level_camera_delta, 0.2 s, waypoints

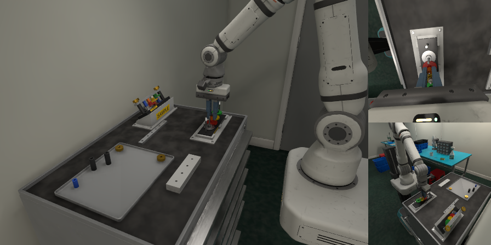R 94 400 832, 0 100 0, -91 0 42, 11. Base. Camera 457, -1 46 89, 100 2 0

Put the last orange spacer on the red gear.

R500499500500500500510 B501500500
